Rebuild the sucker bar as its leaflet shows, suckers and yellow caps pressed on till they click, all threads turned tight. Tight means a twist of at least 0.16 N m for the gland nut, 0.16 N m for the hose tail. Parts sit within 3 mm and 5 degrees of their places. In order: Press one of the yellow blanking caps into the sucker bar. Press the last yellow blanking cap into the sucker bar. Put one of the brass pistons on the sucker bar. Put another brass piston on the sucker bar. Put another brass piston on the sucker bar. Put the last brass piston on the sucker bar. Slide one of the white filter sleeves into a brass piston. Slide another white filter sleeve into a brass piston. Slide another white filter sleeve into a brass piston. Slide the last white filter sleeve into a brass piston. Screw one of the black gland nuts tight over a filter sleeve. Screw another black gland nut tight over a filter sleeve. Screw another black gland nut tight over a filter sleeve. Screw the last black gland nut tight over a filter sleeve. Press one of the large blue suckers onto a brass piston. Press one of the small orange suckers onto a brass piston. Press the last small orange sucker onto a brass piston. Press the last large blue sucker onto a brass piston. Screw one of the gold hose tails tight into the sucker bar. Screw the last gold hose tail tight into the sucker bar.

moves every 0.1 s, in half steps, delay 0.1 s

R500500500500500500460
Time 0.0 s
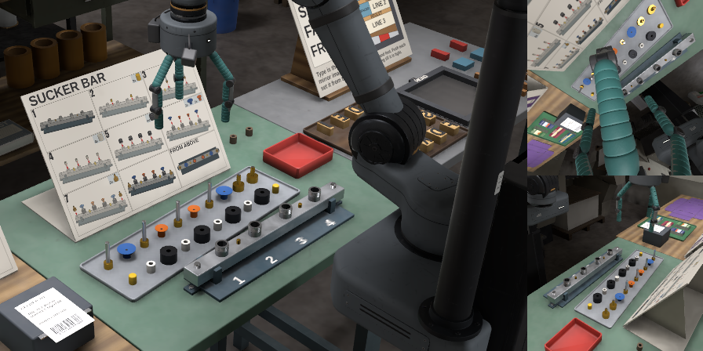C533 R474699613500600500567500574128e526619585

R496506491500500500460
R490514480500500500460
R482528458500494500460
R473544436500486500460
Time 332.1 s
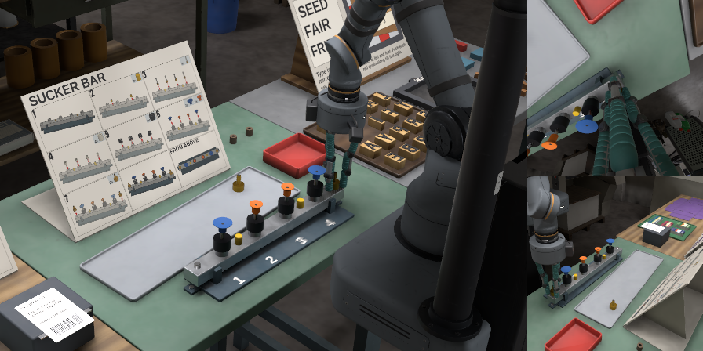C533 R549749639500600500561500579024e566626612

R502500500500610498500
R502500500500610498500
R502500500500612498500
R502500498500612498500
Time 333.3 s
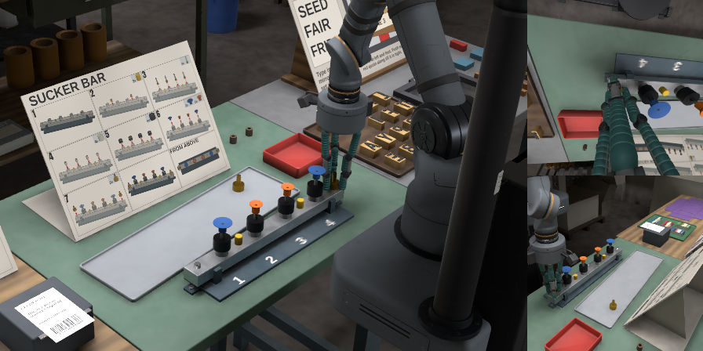C533 R549749640499600500500500400024e563624614

R502500498498606498500
R502500498498586498500
R502500498498560500510
R502500498498532500500
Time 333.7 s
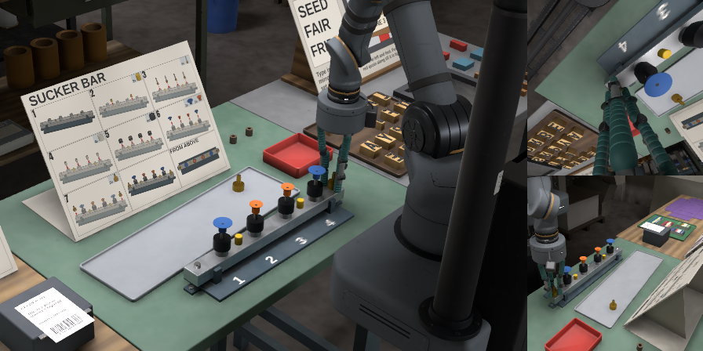C533 R549749640500600501432500426024e562623614

hold
hold
hold
hold
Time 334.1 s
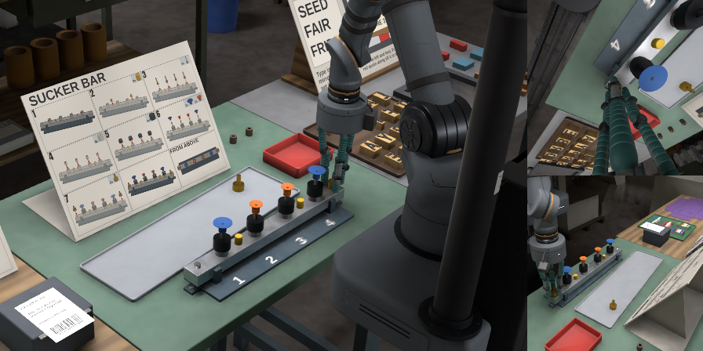C533 R549749640500600500422500437025e561623614

hold
hold
R498500500500494500500
R500500500500470500500
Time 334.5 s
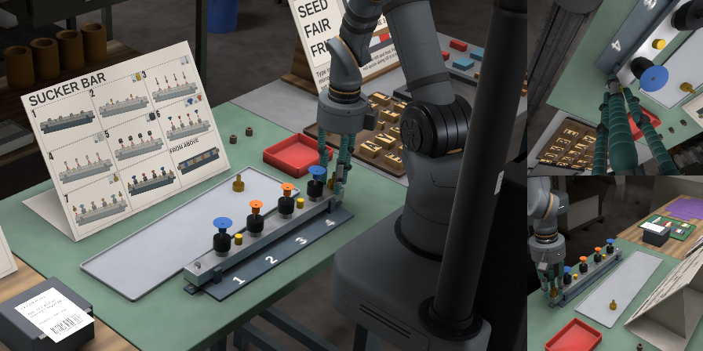C533 R549749639500600500423500437034e561623614

R500498500500440500500
R500500500500418500500
R500500502500404500500
R500500502500398500500
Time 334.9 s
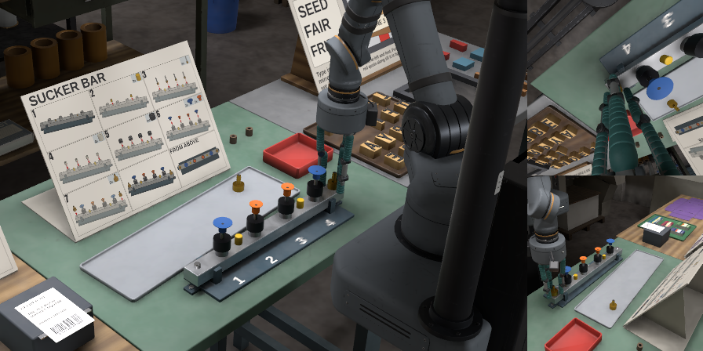C533 R549749639500600500453500412034e562624614

R500500500500396502500
R500500500500396502500e515504497
R500500500500396500500
R502500500500396500500
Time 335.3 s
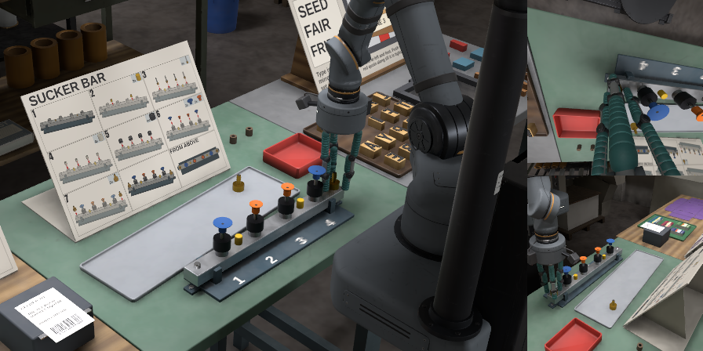C533 R549749639500600500518500402034e563624614

R500500500500398502500
R498500500498398502500
R500500500500398500500
R500500500500396500500
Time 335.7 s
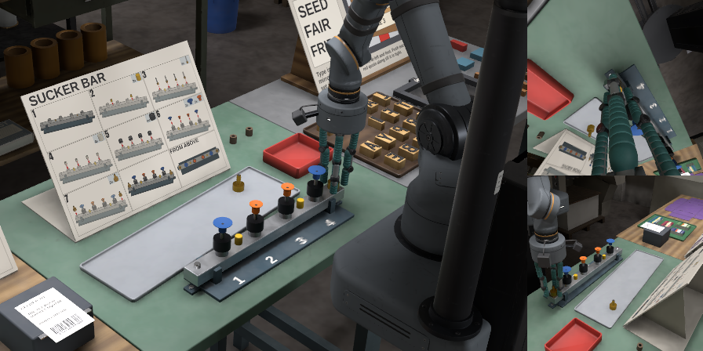C533 R549749639500600500587500450034e565625613

R500500500500398500500
R500500500498398500500
R500500500498396500500
R500500500500396500500
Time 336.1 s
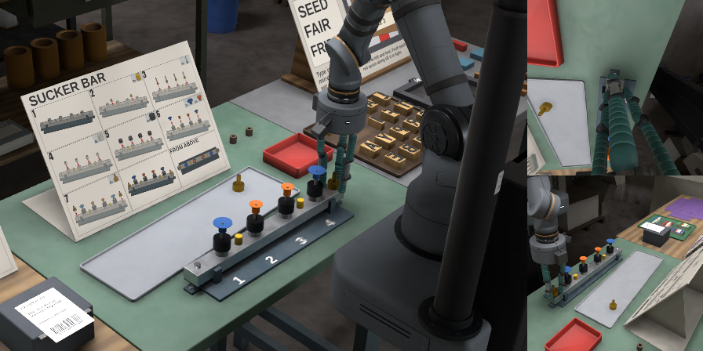C533 R549749639500600500597500525034e565625613

R500500500500396502500
R500500500500396502500e511508498
R500500500500398500500
R502500498500398500500
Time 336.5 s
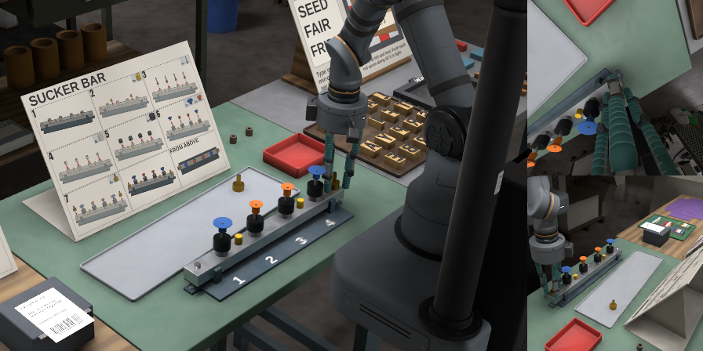C533 R549749640500600500551500586034e567626612

R500500500500396500500
R500500502498396500500
R500500500498398500500
R500500500500398500500
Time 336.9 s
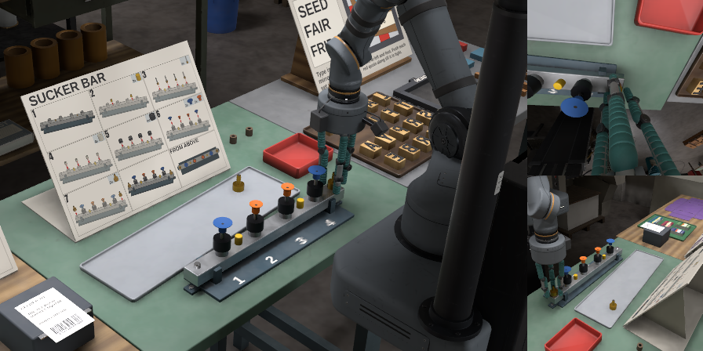C533 R549749639500600500477500597034e567626612

R500500500500398500500
R500500500500396500500
R500500500500400500500
R500500500500420500500
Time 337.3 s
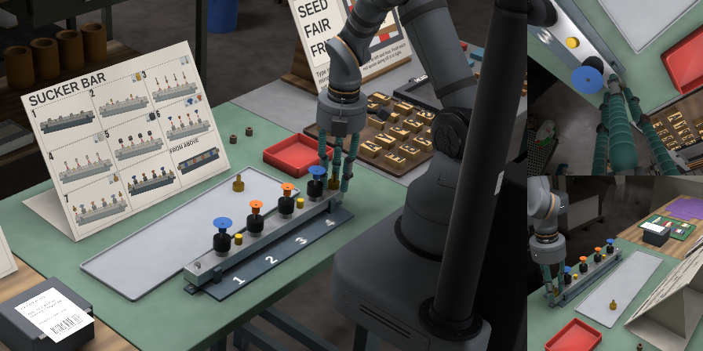C533 R549749639500600500416500554034e568627612

R500500500500446500500
R500500500500472500500
hold
hold
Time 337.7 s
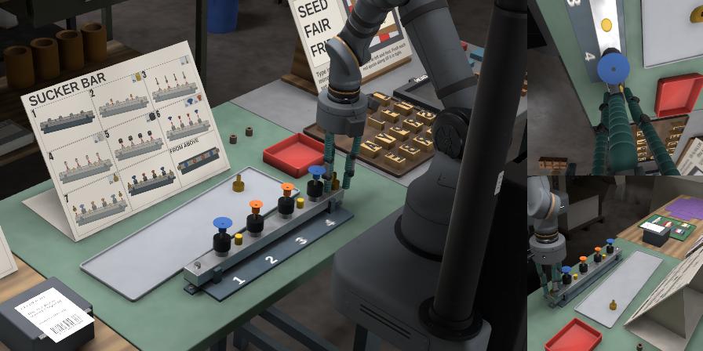C533 R549749639500600500401500513034e568627611

R500500500500500500481
hold
hold
hold
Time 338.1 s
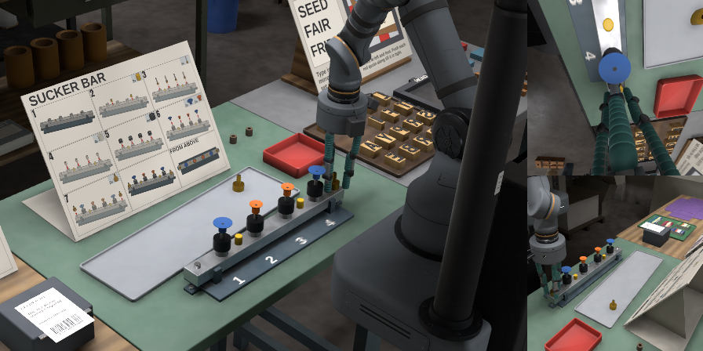C533 R549749639500600500401500512030e568627611

hold
hold
hold
hold
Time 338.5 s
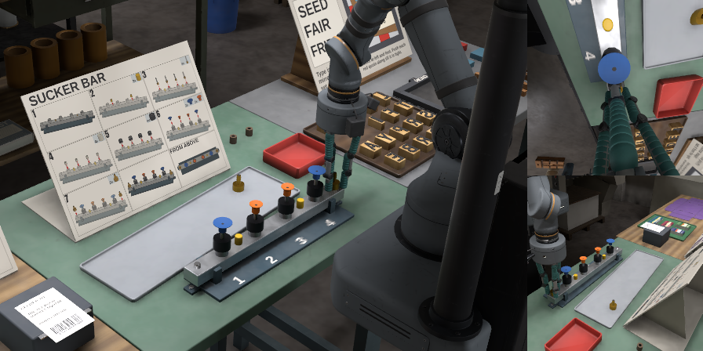C533 R549749640500600500401500512025e568627611

hold
hold
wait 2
R500500500500532500500
R500500500500568500500e505500497
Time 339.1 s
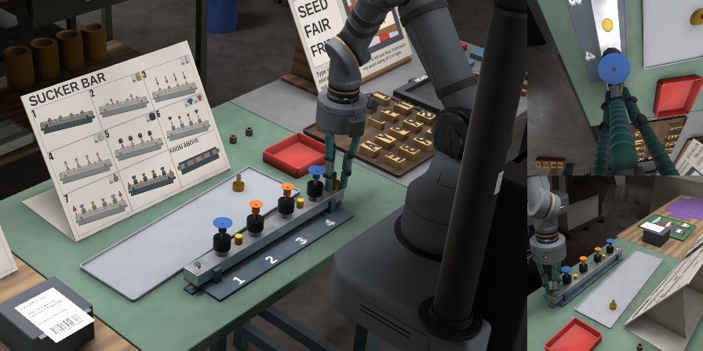C533 R549749640500600500401500512024e568627611

R500500500500590500500
R502500500500602500500
R502500500500610500500
R502500500500610500500
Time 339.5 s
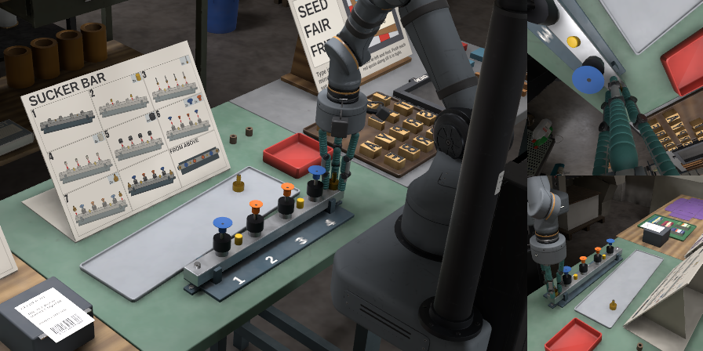C533 R549749639500600500426500568024e568627611

R502500500500608500500
R502500500500608500500
R502500500500610500500
R502500500500612500500
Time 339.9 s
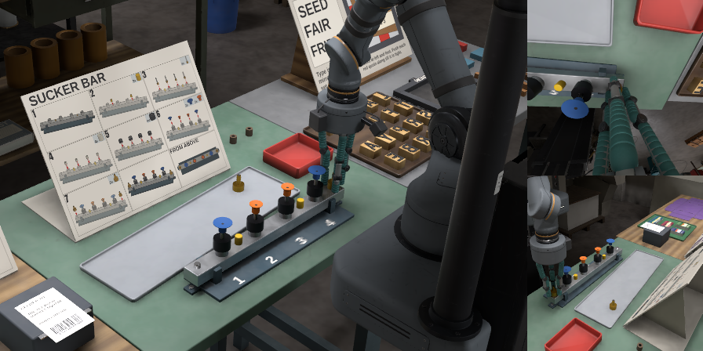C533 R549749639500600500499500600024e567626612

R502500500500610500500
R502500500500606500500
R502500500500586500500e502500500
R502500500502566500500
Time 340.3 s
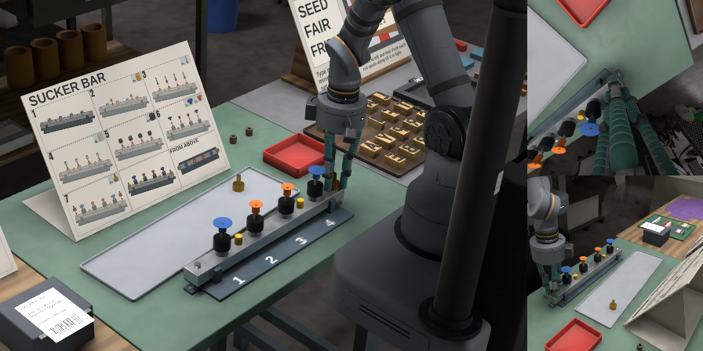C533 R549749639500600500570500571025e566626613

R502500498500536498500
R502500498498516498500
hold
hold
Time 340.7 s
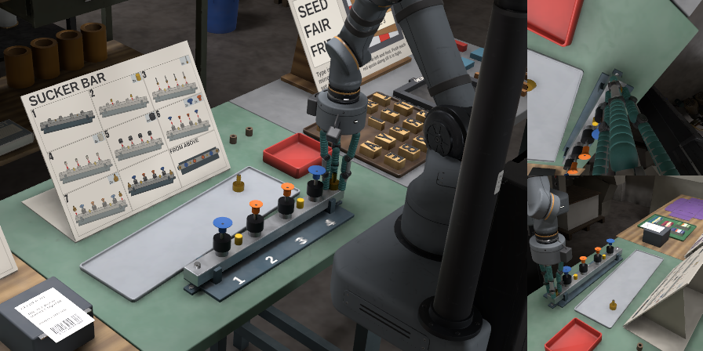C533 R549749640500600500587500549024e566626613

R502500498500502500510
hold
hold
hold
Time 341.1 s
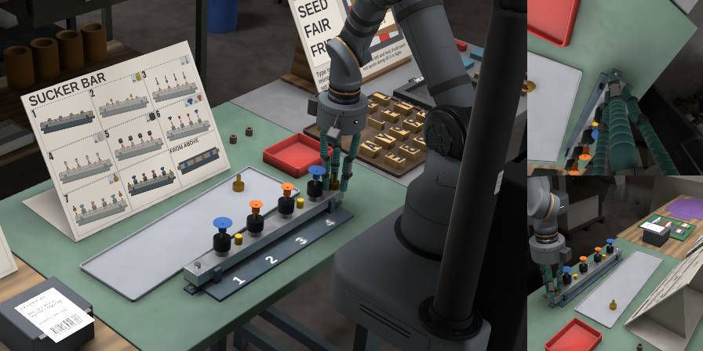C533 R549749639500600500588500547031e566626612

hold
hold
hold
R500482500
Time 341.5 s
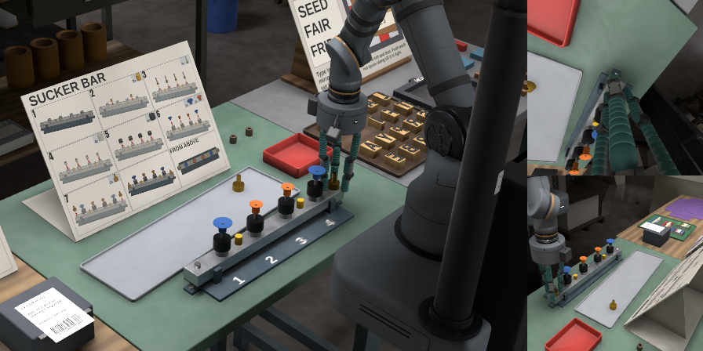C533 R549749639500600500588500547034e566626612

R500464500
R500450500500492500500
R500446500498484500500
R500446500498474500500
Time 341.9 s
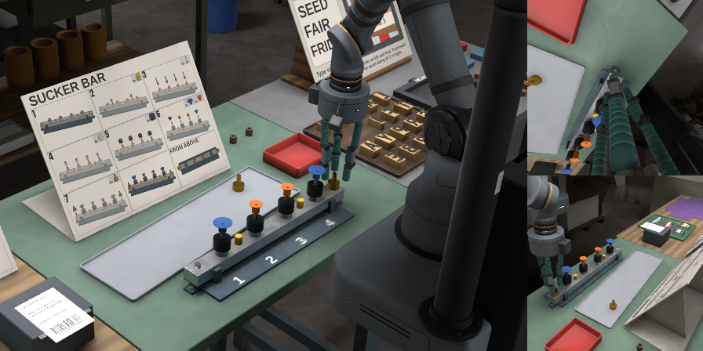C533 R549741639500600501586500550034e568622609

R498452500500466500500
R489458502500462500500
R481464503498462498500
R468474506498462498500
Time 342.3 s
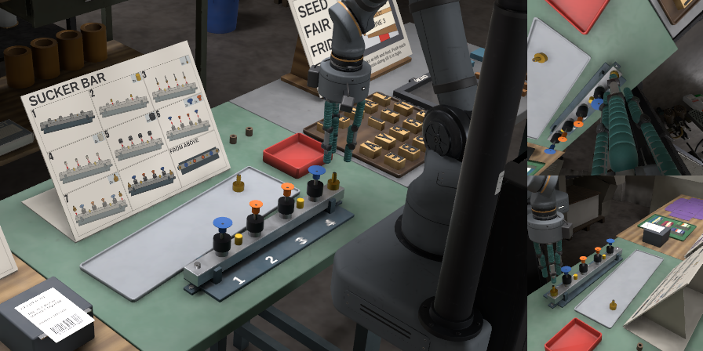C533 R548731640499600500571500570034e572617603

R460482509500462500500
R456488508500462500500
R456492508500462500500
R456496508500460500500
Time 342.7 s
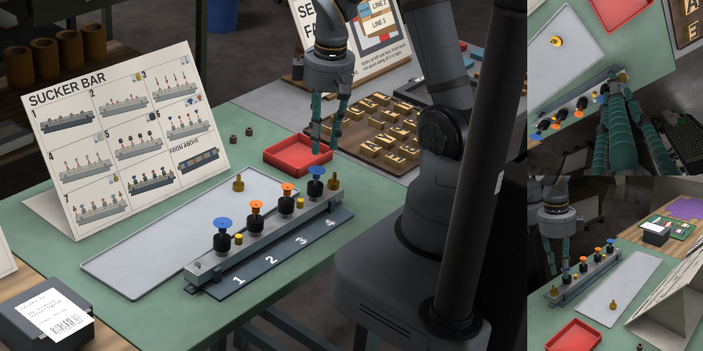C533 R539727641500600500548500588034e568618603

R455498510500462500500
R454498508500462500500
R454500508500462500500
R454502508500462500500
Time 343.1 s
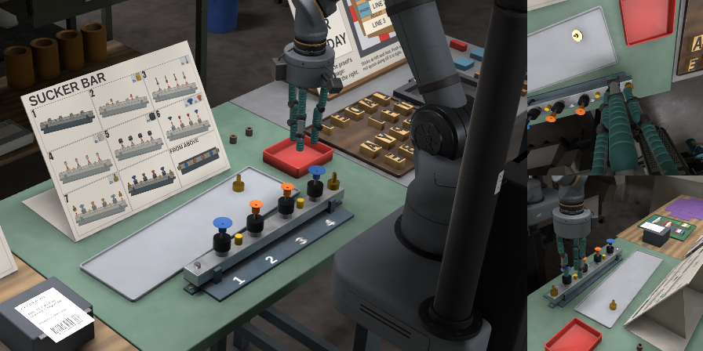C533 R529726643500600500521500598034e561620605

R453502509500462502500
R453504509500462502500
R456506508502462500500
R456508508502462500500
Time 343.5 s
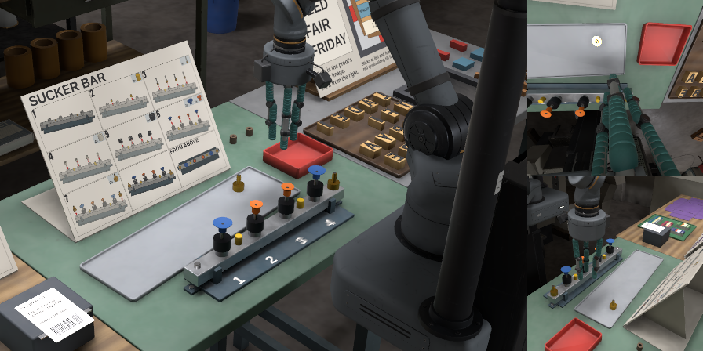C533 R521727645500600499496501600035e554623607

R456510508500462500500
R458514508500462502500
R458518508500462502500
R460522509502462500500
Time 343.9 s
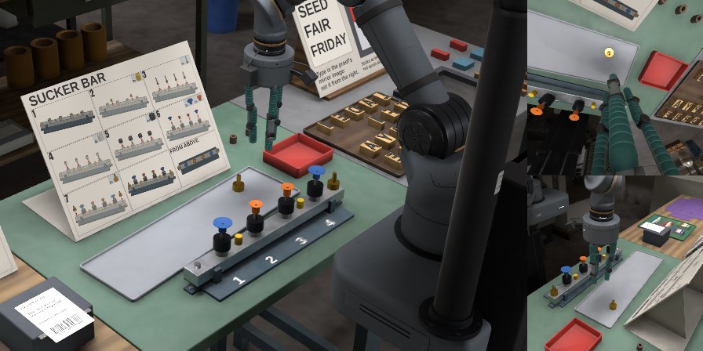C533 R510730647500600499464501593034e547627610

R462524507502462500500
R466530506500462500500
R470536507500466502500
R475550505502478502500
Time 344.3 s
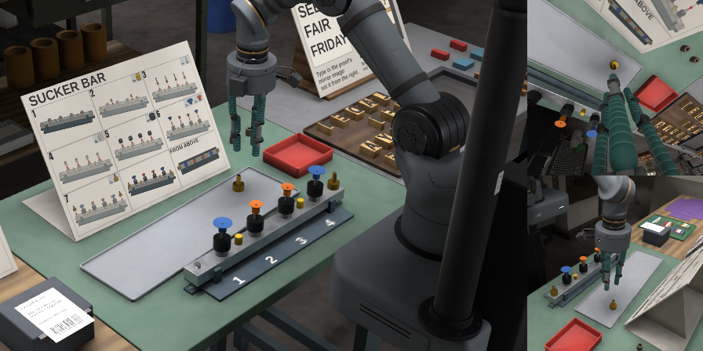C533 R502736649501600499439501579034e539633612

R477562504502490500500e475544514
R484560501
R493546503
R500524502
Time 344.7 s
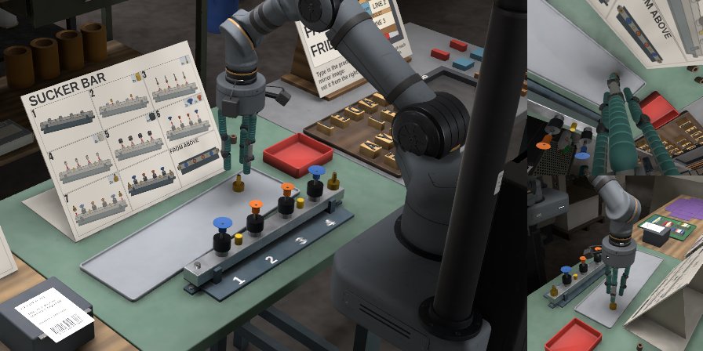C533 R498748650501600500433501574034e534642615

hold
hold
hold
hold
R502512498
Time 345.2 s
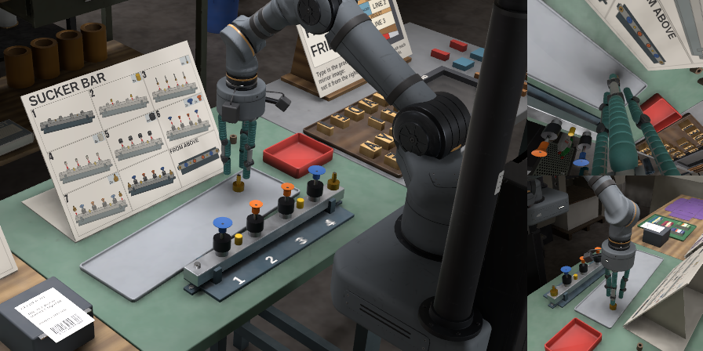C533 R498750650500600500433500575034e534643616

R502524498
R502536498
R500540500
R500536500
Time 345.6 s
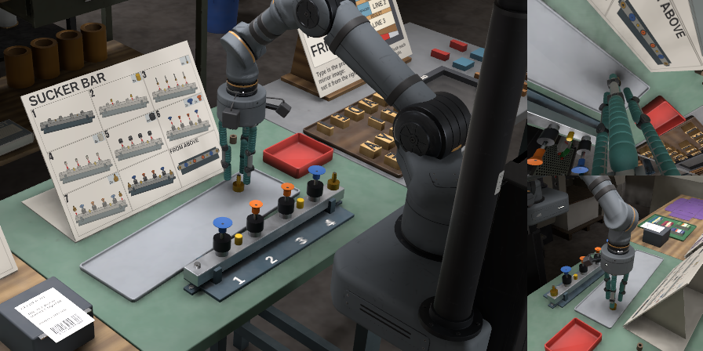C533 R499754650501600500433500575034e533646617

R498522502
R500510500
hold
hold
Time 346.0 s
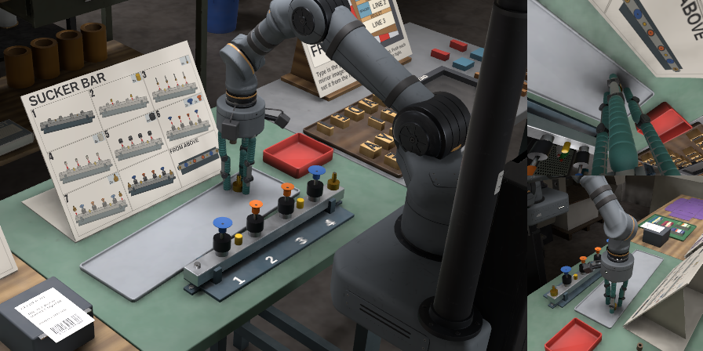C533 R499760650501600500434500575034e532649618

R500500500500500500481
hold
hold
hold
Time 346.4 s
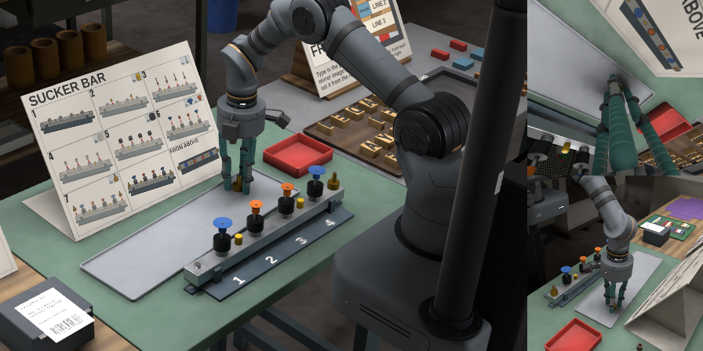C533 R499760650500600500434500575030e532649618

hold
hold
hold
hold
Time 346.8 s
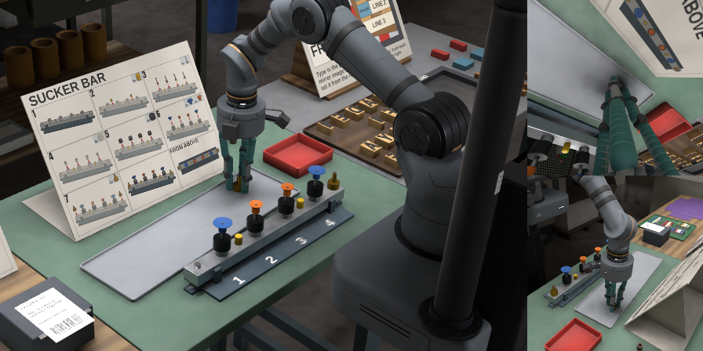C533 R499760650500600500434500575025e532649618

hold
hold
R500484500
R498464498
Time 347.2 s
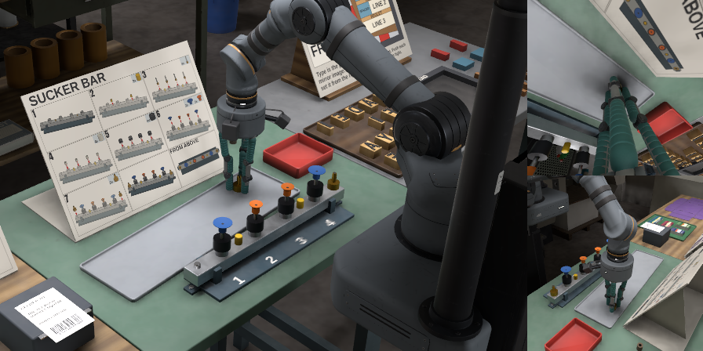C533 R499760650500600500434500575024e532649618

R498438489
R496420479500498500500
R495426471500488500500
R494442466498476500500
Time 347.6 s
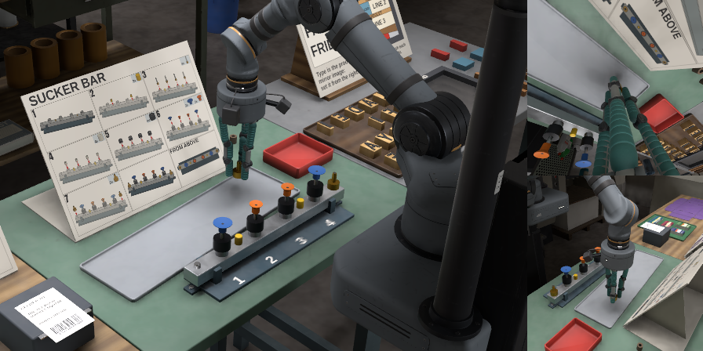C533 R498748648500600501433499574024e534641614

R493456464498468500500
R491462462498464500500
R492466458500462498500
R492470454500462498500
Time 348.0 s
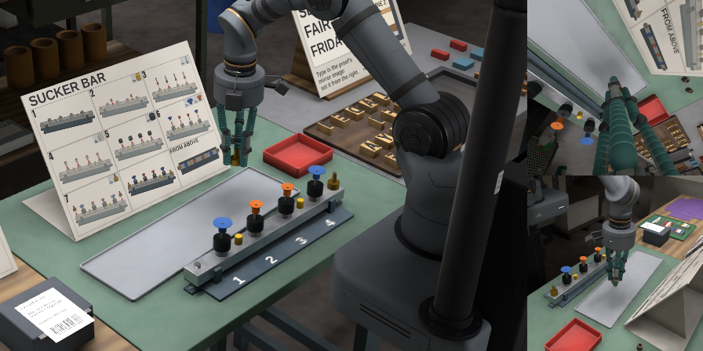C533 R497738641499600500421499561024e536633608

R491474451498462500500
R493478452498462500500
R491482449498462500500
R490484447500462500500
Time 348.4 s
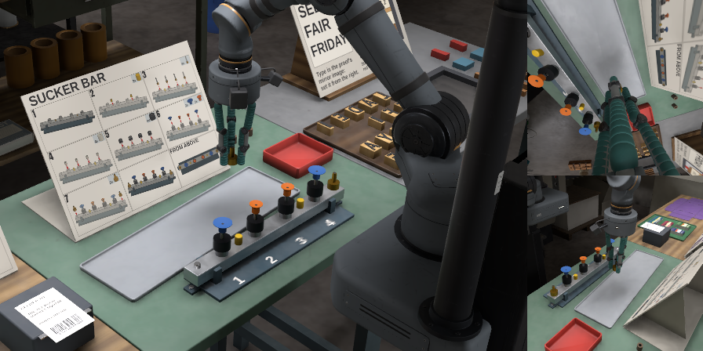C533 R495731630500600500405500532024e537628601

R490488447500464500500
R492490448498462500500
R492492448498462500500
R490492445500462498500
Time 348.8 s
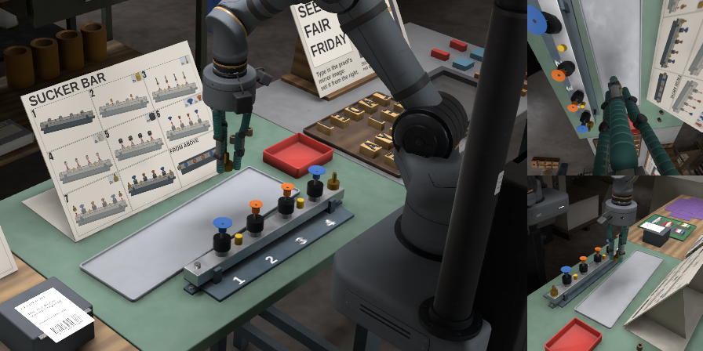C533 R492729620500600501400499508024e537624595

R490494445500462498500
R490496445498462500500
R490498447498464500500
R490498447500462500500e499502475
